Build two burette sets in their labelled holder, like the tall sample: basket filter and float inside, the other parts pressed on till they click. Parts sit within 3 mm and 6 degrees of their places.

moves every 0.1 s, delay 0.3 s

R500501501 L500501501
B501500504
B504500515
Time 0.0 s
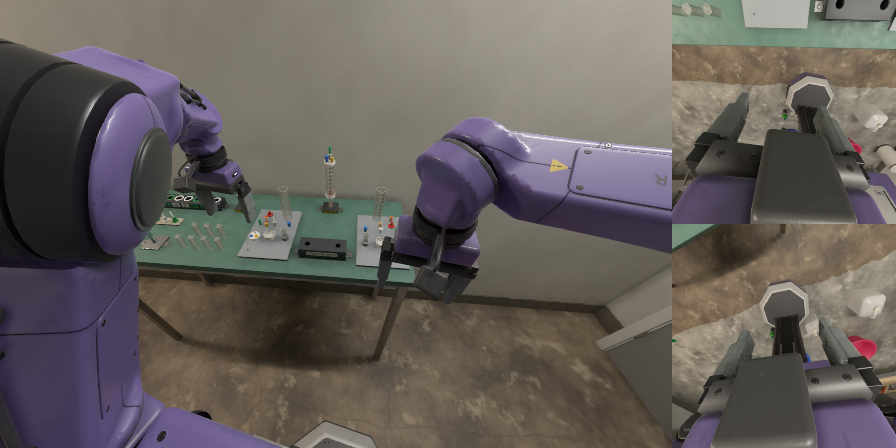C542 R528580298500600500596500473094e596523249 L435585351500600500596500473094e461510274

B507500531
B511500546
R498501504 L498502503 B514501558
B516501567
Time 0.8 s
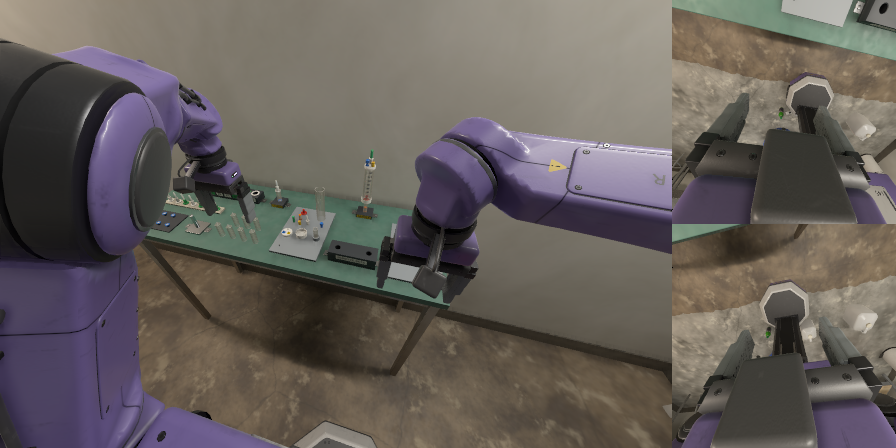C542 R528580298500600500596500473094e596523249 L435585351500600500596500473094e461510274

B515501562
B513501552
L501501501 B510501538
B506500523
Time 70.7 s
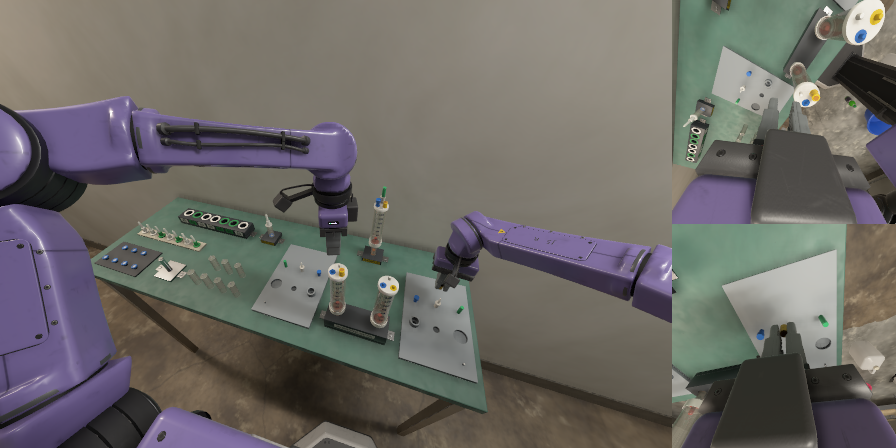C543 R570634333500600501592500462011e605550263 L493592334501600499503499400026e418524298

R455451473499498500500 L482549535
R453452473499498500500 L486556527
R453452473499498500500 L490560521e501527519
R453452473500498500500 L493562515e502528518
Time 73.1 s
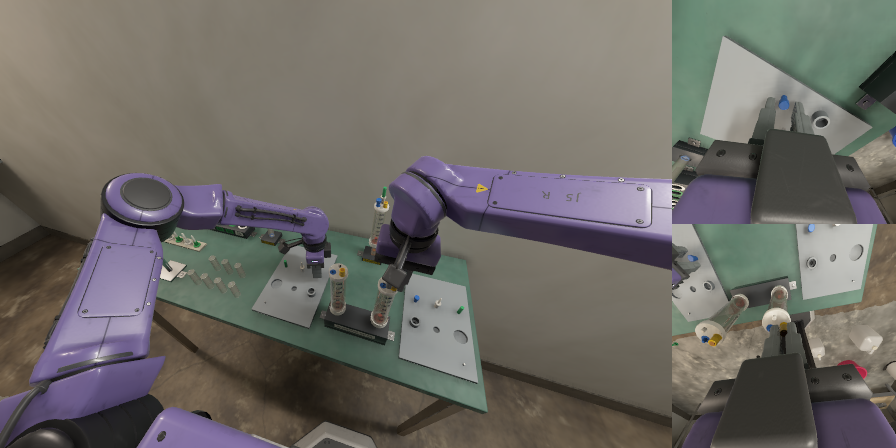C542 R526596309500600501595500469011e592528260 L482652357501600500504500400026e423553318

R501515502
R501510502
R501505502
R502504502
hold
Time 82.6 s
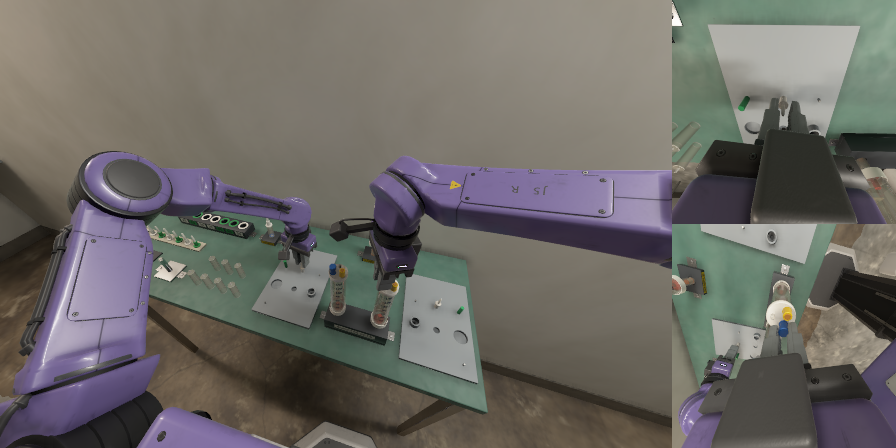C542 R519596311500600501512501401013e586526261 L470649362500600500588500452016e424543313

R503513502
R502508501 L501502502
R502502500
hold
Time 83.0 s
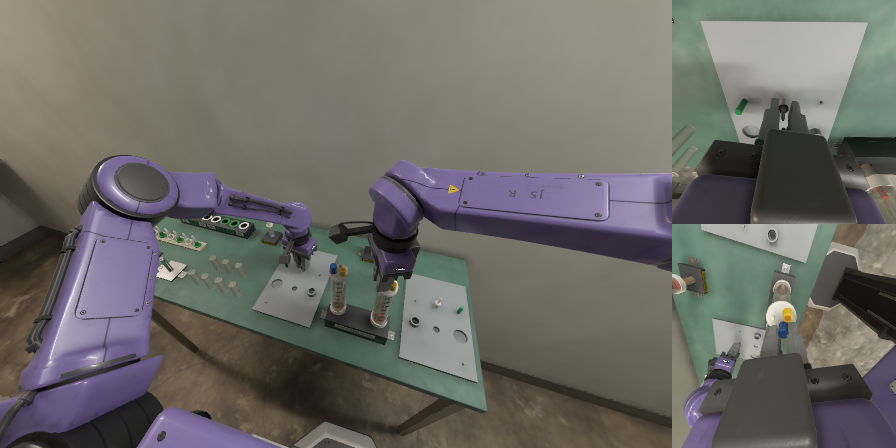C542 R519597311500600501512501401014e586527262 L470651362500600500588500452016e425544314

R501501501
hold
hold
hold
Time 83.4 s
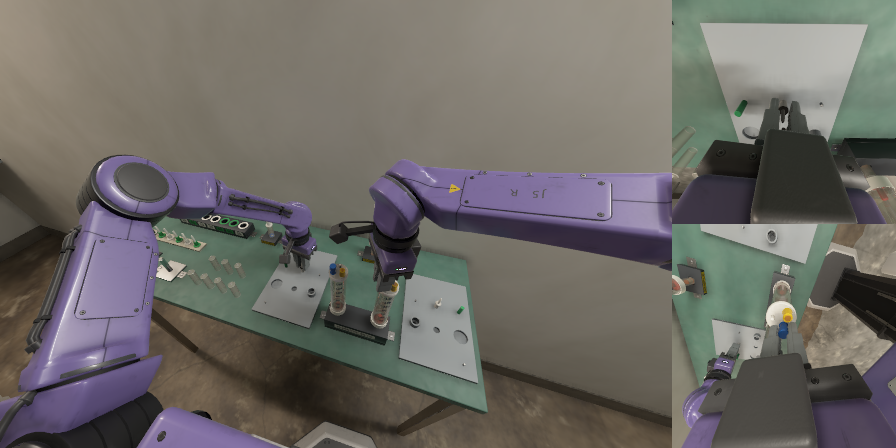C543 R519597310500600501512501401013e586526261 L470651362500600500588500452016e424544314

hold
R501501500500500500510 L500501500500500500484
R501501500500500500509
R500501500
hold
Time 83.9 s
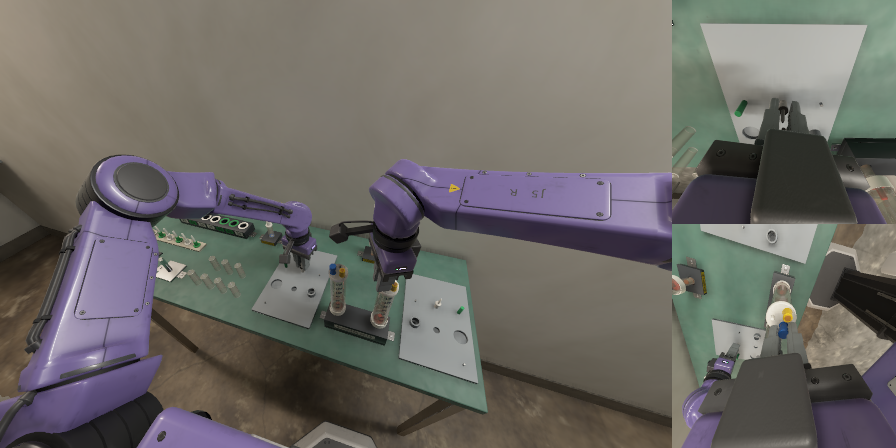C543 R519597310500600500512500401014e586526261 L470651362500600500588500452016e424544314

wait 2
R501498500 L500499500
R502484500500496500500 L500489500e495497497
R505470501500492500500 L502477499
R517472506500486500500 L510463495
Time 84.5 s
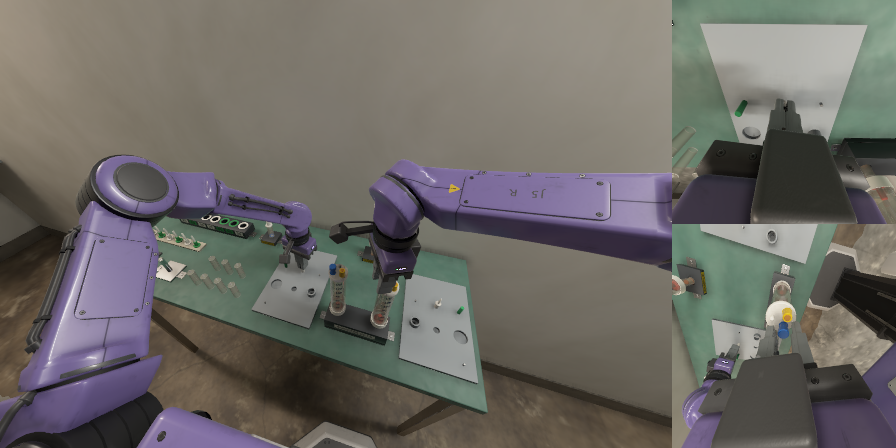C543 R519597310500600500512500401022e586526261 L470651362500600500588500452004e424544314

R531487510500483500500 L520454490
R542512514500481500500 L531450486
R546531516499480500494 L538449484e513475487
R545542516499479500500 L540450482
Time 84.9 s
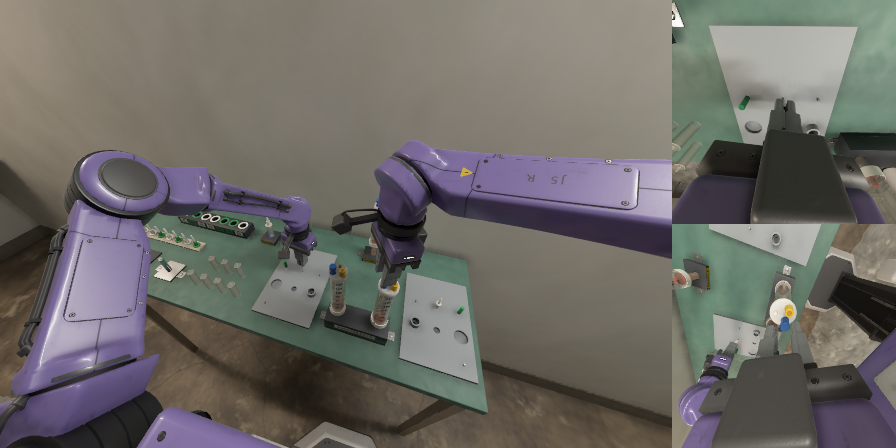C543 R523589311500600501522501403022e588525258 L472642361500600500588500453004e424539311

R542546516500479500500 L538450479
R540547515500480500500 L534450475
R540547514501480499500 L532449471
R542547514500480499500 L528449467e506476478
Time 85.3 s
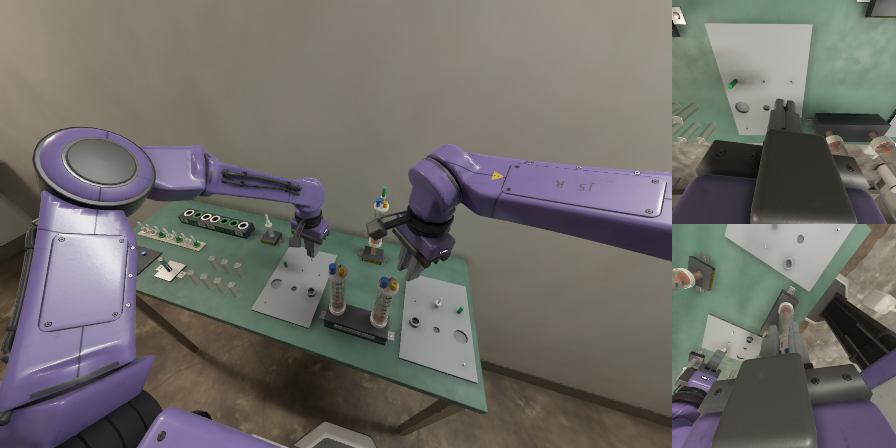C543 R537598317500600500544500410016e596531258 L483625356500600500588500452004e427530306

R542547514500480500500 L523449464e502476476
R542547515500480500500 L518450461e497477473
R540547515501480500500 L513451458e496477471
R540547514501480500500 L510455456
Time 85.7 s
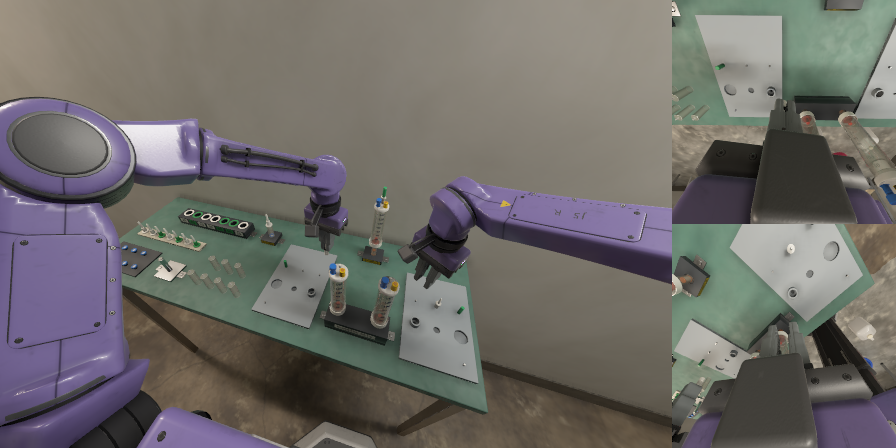C542 R551613321500600500564500423016e603539259 L493608346500600501588500452004e430521298

R538547513501480499500 L509462456
R531544511500483500500 L507481464
R522539508500486499500 L505499475
R512526505 L502508488
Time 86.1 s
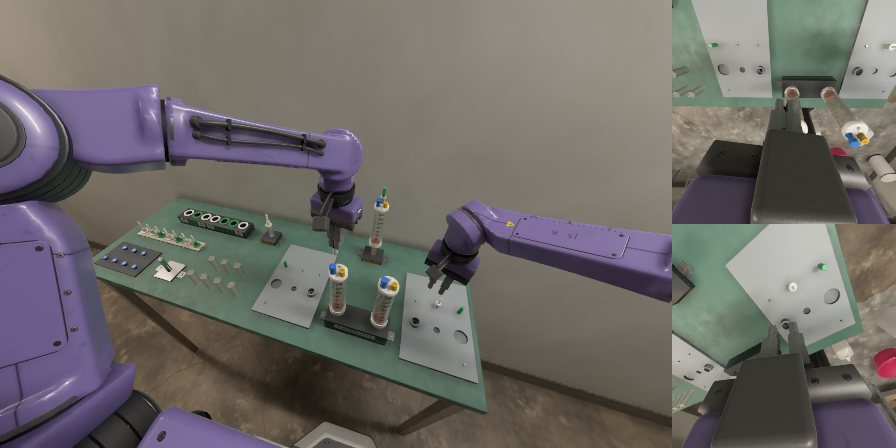C543 R564629326499600500580500440016e607547259 L498592332500600501588500452004e429514288

R505514503
R501504501501499500500 L500504499
R500501500
hold
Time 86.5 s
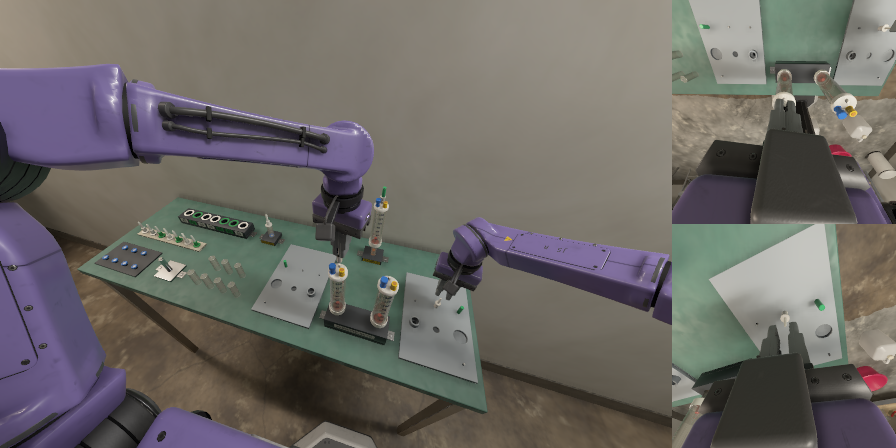C543 R572641328500600500588500453016e608552261 L499589324500600500588500452004e428512285

hold
hold
R500505500 L499503500
R499510500 L499504500500499500500
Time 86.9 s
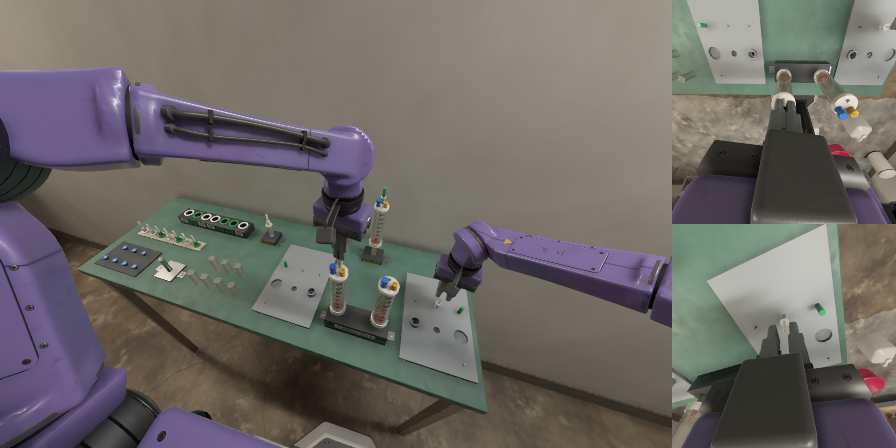C542 R572641329500600500588500453016e608552261 L499590324500600500588500452004e429512285

R500516500 L500508499
R500519500 L500511500
R500520500 L500517500
R500520500 L500520501
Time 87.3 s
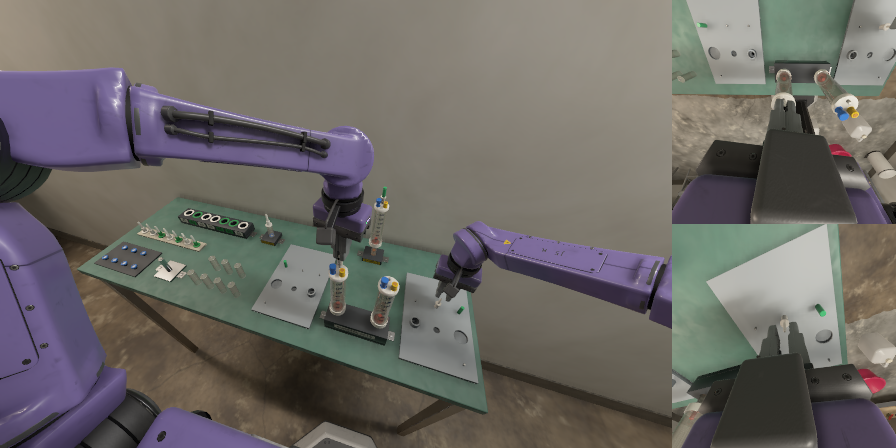C543 R572643329500600500588500453016e608553262 L499591324500600500588500453004e429512285

R500515500 L499517500
hold
hold
hold
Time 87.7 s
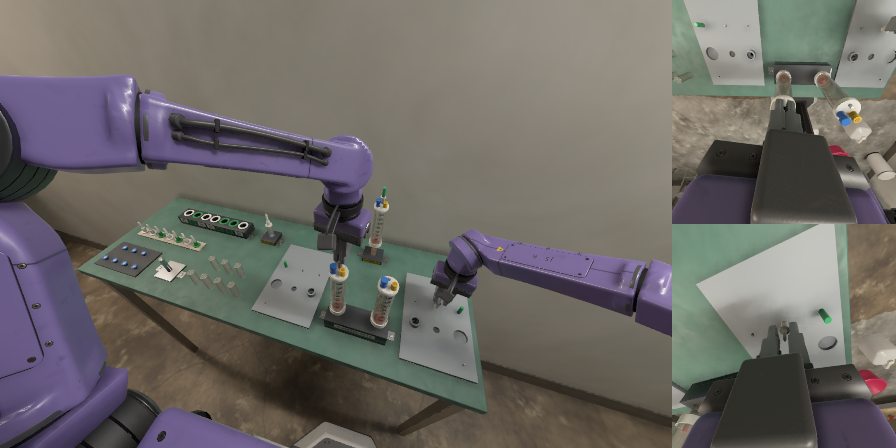C542 R572648329500600500588500453016e608556263 L500593324500600501588500453004e429512286

R500501502499500500500
R500501502 L498515501
L499510500e498503505
L499504501e498502503
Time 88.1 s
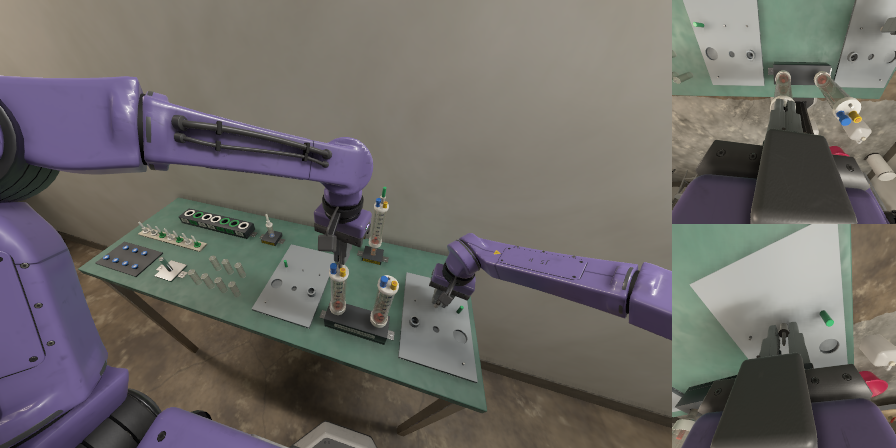C542 R572651329500600501588500453016e608557264 L500594325501600501588500453004e429513287

L499503501
hold
L499503500
hold
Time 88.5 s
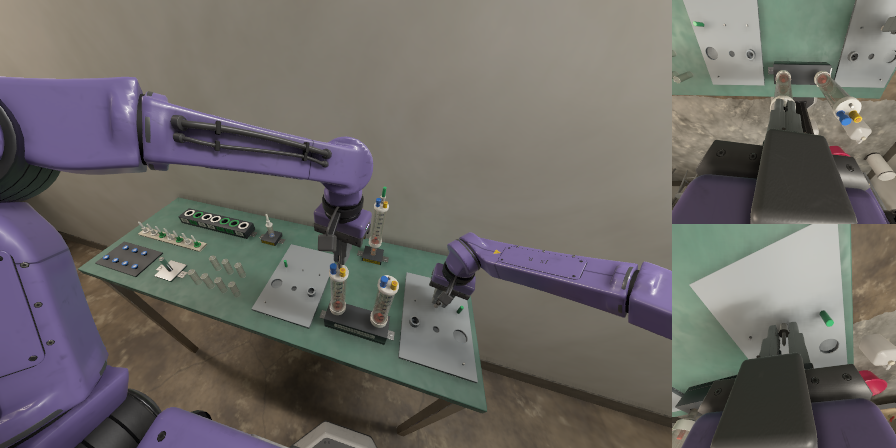C542 R572650329500600500588500453016e608557264 L500594324500600500588500453004e429513287

hold
hold
R500501501500500500484 L500503501500500500510
L500503500500500500508
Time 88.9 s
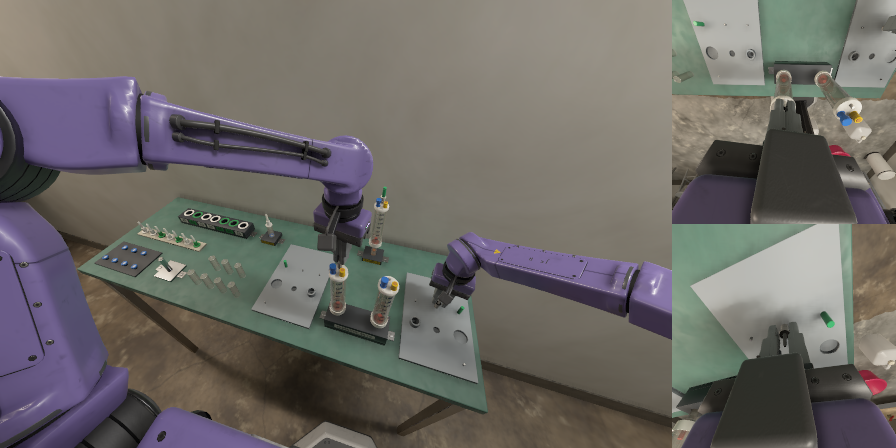C542 R572650329500600500588500453016e608557264 L499593324500600500588500453004e429513287

hold
hold
hold
L499502500
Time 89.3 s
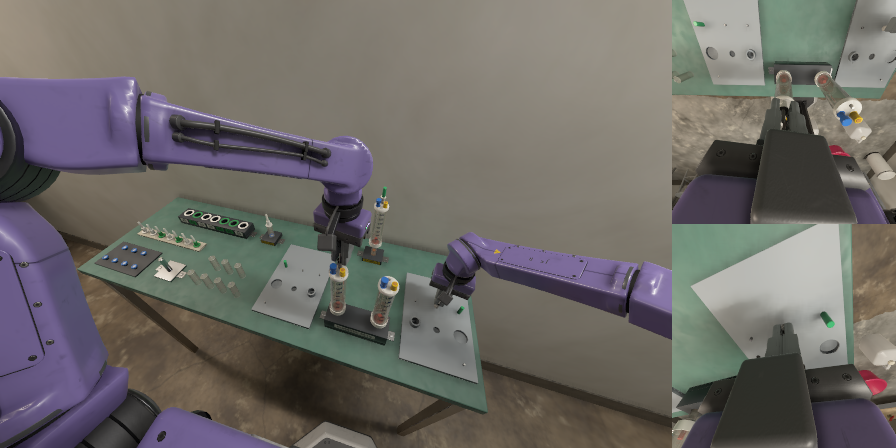C542 R572650329500600500588500453004e608557264 L499594324500600500588500453012e429513287

L499500500
R500493500 L499487501
R499481500 L498469502500499500500
R495465498 L489471510500498500500
R489454496 L475490521500497500500
R480447493 L464517531500497500500e479512512
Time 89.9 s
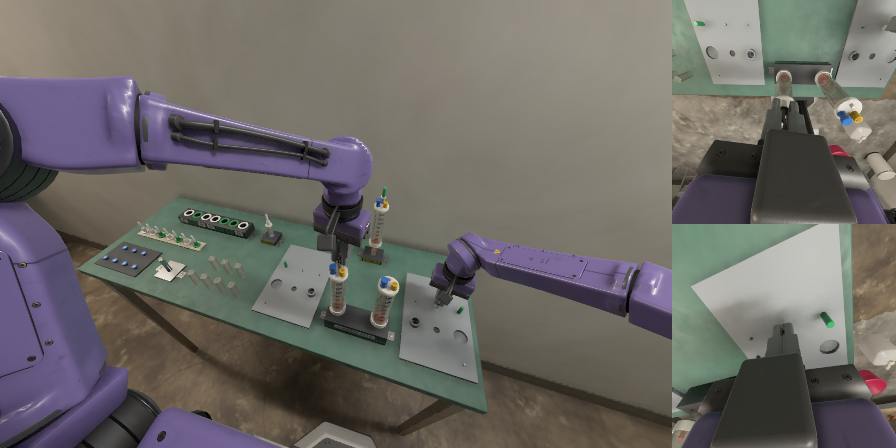C543 R572649329500600500588500453004e608555263 L499592324500600500588500453012e428512285

R471446492e491470492 L459536536500496500509e478517519
R464448490 L459546536500496500500
R461450489 L461549535500496500500
R459451487 L462549533500496500500
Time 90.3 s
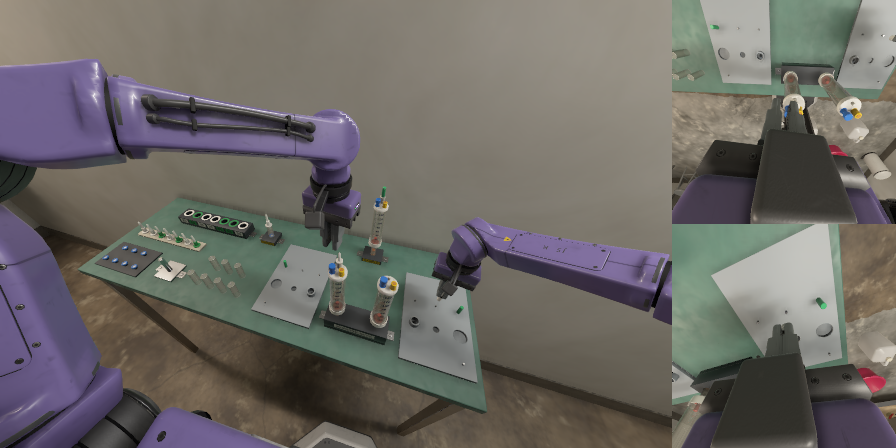C542 R568634328500600501588500453004e607547260 L491589331500600500590500456012e422515288

R459451486 L463550533
R458451486 L462550534501496500500e487524521
R458451487 L461550535501496500500e487526522
R458452488 L461550534501496500500e488528521
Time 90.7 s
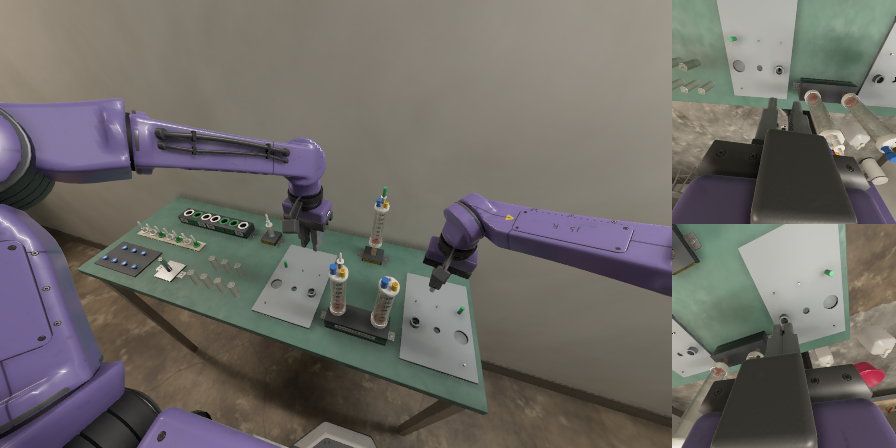C543 R555617324500600500588500453004e602538259 L479605343500600499592499460021e418521294

R458452487 L462551533500497500500e491529521
R458455486 L464552532500497500500e493530521
R458460486 L467554530501496500500e496531521
R464476489 L474553524e498530520
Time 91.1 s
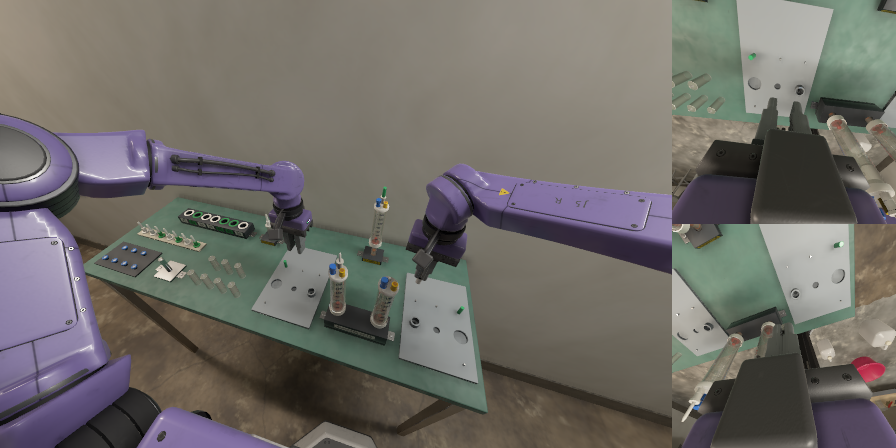C543 R541600320500600500588500453004e596531258 L466621354500600499593499464021e414530301

R474496492 L481549517501497501500e501527517
R485506496 L490536510e503519512
R494508498 L496520505
hold
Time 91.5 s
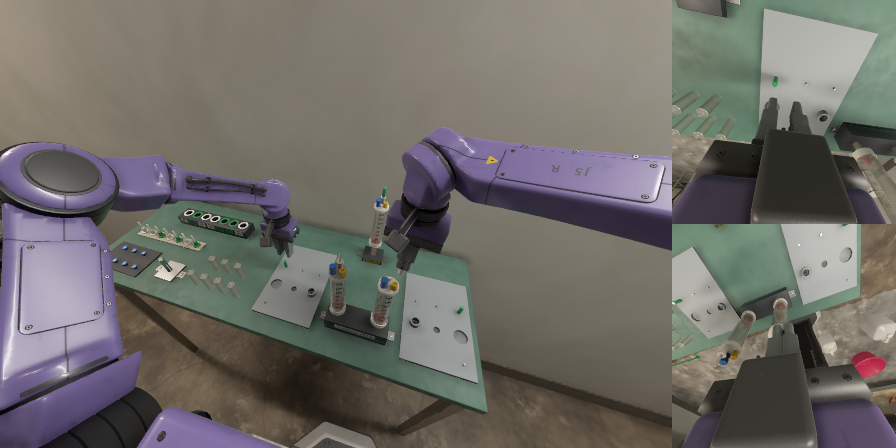C543 R528588316500600500588500453004e589526259 L456638364500600499595499468021e413540308

hold
hold
hold
R500503500 L500505500
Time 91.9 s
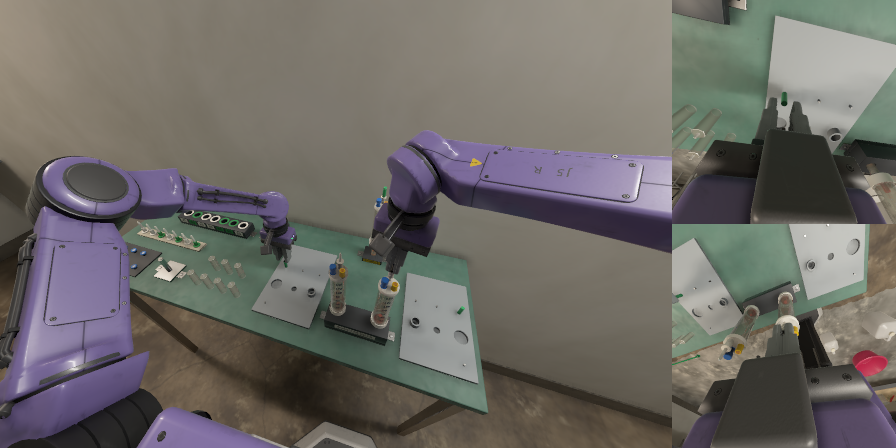C543 R525590315500600500588500453004e587526260 L454645366500600499595500469021e413543310

R501505500 L501509500
R501508499 L501514500
R500511500 L500516500
R500517500 L500517500
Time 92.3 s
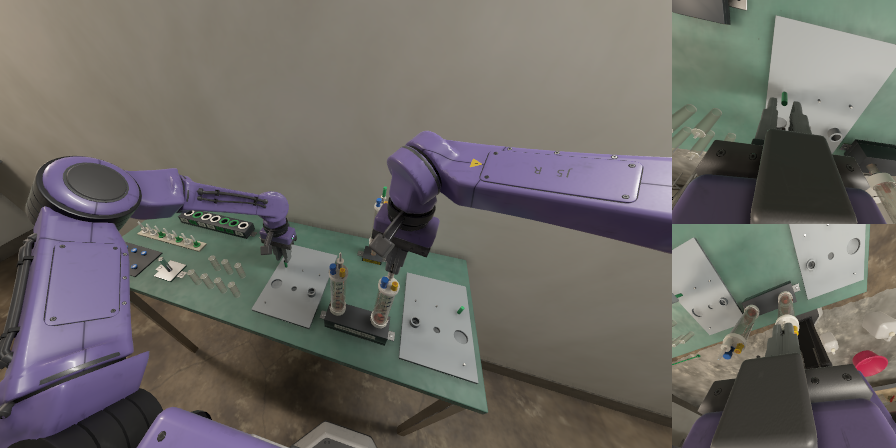C543 R525590315500600500588500453004e588526260 L454646366500600500595500469021e414543310

R500520500 L500517500
R500517500
R501517499 L500508500
hold
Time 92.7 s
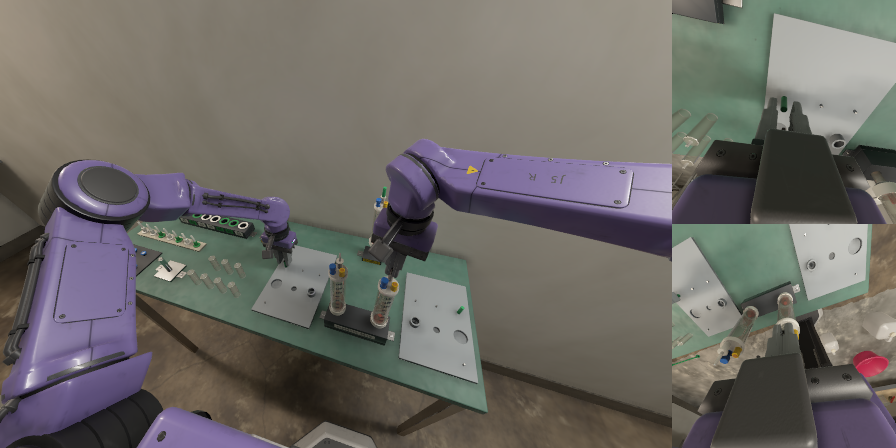C543 R525593315500600500588500453004e588528261 L454651366500600500595500469021e415546312

hold
hold
R501515501
R501510501
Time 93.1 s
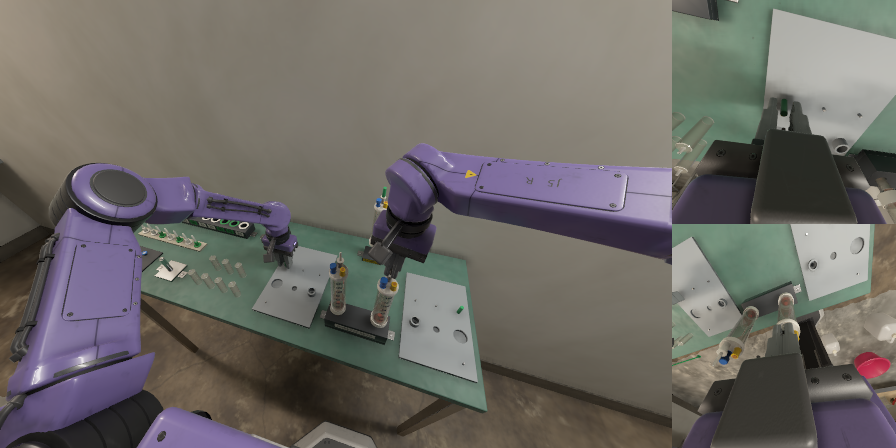C542 R525594316500600501588501453004e589528262 L454653366500600500595500469021e416547313

R501504501
R501503501
hold
hold
hold
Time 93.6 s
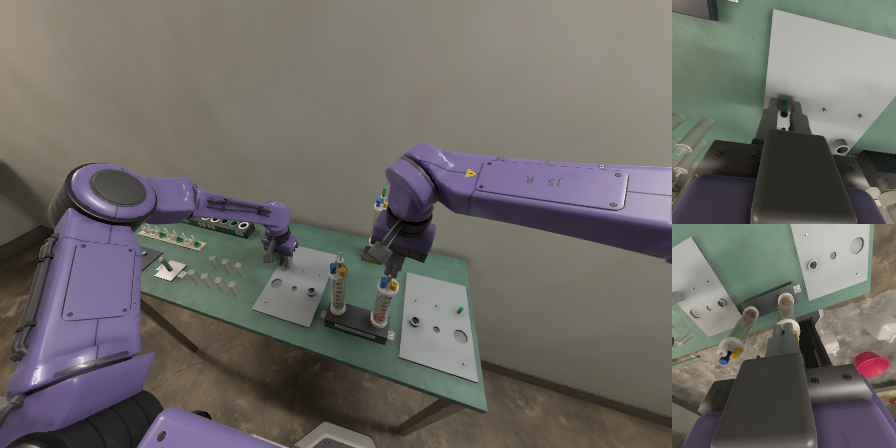C542 R525593316500600500588500453004e589528262 L454653366500600500595500469021e416547313

hold
hold
R501503500500500500510 L500501500500500499479
R501503500500500500508
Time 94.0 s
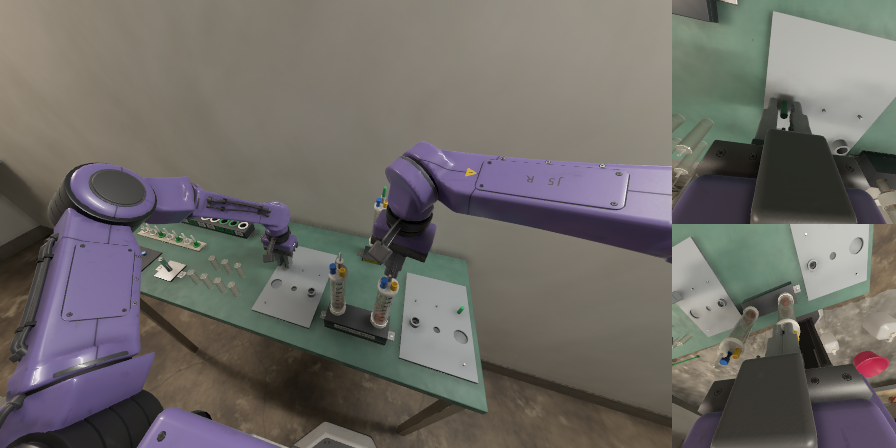C542 R525593315500600500588500453004e588528261 L454653366500600500595500469021e416546312

hold
hold
hold
R500502500
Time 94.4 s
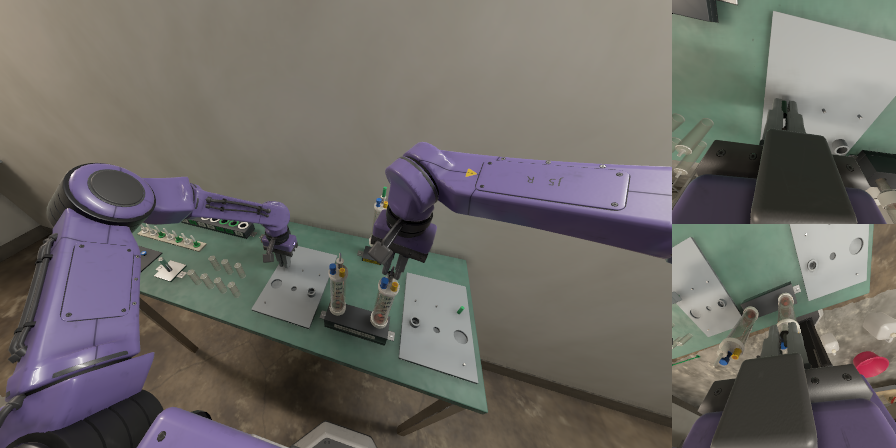C543 R525593315500600500588500453012e588528261 L454653366501600500595499469009e415546312

R500497500 L501498501
R500482500 L501488500
R504470501500499500500 L501475499
R517476502 L504460492e492477485
R532495503500498500500 L507450482e490471480
R543518505 L513447472e490466475
